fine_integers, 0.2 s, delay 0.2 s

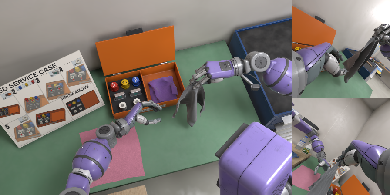R 456 -60 350, 14 73 -67, 12 66 74, 0, tips 13 42 126, 25 48 125, 7 53 126, -10 43 56. L 459 77 198, -34 -87 -36, -91 39 -9, 30, tips 15 -25 124, 21 -69 125, 4 -69 125, -12 -70 121. Base. Camera 69 255 1300, 39 -13 -91, -38 -93 -3
45634,-5978,34996,2557,27938,12332,0,1291,4180,12567,2451,4846,12516,699,5272,12575,-1035,4285,5562,45884,7713,19766,10660,-17427,8457,2952,1508,-2463,12389,2098,-6915,12524,416,-6914,12506,-1243,-6994,12125,0,0,0

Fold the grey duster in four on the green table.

46472,-5891,34942,6041,26532,11677,0,1677,6363,11799,2145,4063,12215,589,4351,12168,-1032,4268,5580,45423,8173,19605,11839,-17012,9473,2961,1519,-2431,12395,2095,-6933,12528,418,-6920,12502,-1245,-6988,12128,16,-21,2
